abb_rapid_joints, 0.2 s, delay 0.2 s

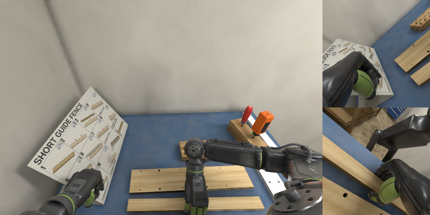R joints 22 59 -51 113 90 -94 -114, 229 -254 815, 0 5 -100, -92 40 2, 38, tips 16 21 124, 21 74 126, 4 74 126, -12 73 122, -28 68 109. L joints 5 12 -27 135 15 -80 4, 379 36 938, 21 -16 -97, -79 55 -26, 0, tips 21 -44 80, 17 -48 124, 6 -44 75, -10 -40 67, -22 -38 60. Torso joints 467. Base. Camera 97 -40 1448, 69 -35 -63, -45 -89 0
T_ROB_R: MoveAbsJ [22.1,59.2,-50.8,113.3,89.7,-93.6,-113.7], vmax, fine, tool0;
T_ROB_R: g_MoveTo 38.1;
T_ROB_R: Set_thumb [16.0,20.9,123.8];
T_ROB_R: Set_index [20.6,74.1,125.7];
T_ROB_R: Set_middle [3.8,74.0,125.8];
T_ROB_R: Set_ring [-12.4,73.4,121.9];
T_ROB_R: Set_little [-28.0,67.6,109.4];
T_ROB_L: MoveAbsJ [4.9,12.5,-27.4,135.2,15.1,-80.3,3.9], vmax, fine, tool0;
T_ROB_L: g_MoveTo 0.0;
T_ROB_L: Set_thumb [21.2,-43.7,80.4];
T_ROB_L: Set_index [17.3,-47.6,124.5];
T_ROB_L: Set_middle [6.3,-43.9,74.5];
T_ROB_L: Set_ring [-9.7,-40.0,66.6];
T_ROB_L: Set_little [-21.9,-38.3,60.0];
Set_torso [467.3];
Set_base [0.0,0.0,0.0];

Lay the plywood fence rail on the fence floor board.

T_ROB_R: MoveAbsJ [22.0,59.2,-50.8,113.0,89.8,-93.5,-113.9], vmax, fine, tool0;
T_ROB_R: g_MoveTo 63.7;
T_ROB_R: Set_thumb [14.5,4.4,123.4];
T_ROB_R: Set_index [20.7,82.4,125.2];
T_ROB_R: Set_middle [3.7,82.1,124.8];
T_ROB_R: Set_ring [-12.5,81.9,121.8];
T_ROB_R: Set_little [-28.0,83.6,109.4];
T_ROB_L: MoveAbsJ [4.9,12.5,-27.4,135.2,15.1,-80.4,3.9], vmax, fine, tool0;
T_ROB_L: Set_thumb [21.2,-43.7,80.3];
T_ROB_L: Set_index [17.2,-48.4,124.7];
T_ROB_L: Set_middle [6.6,-43.6,75.1];
T_ROB_L: Set_ring [-9.6,-39.7,66.7];
T_ROB_L: Set_little [-22.4,-38.1,60.3];
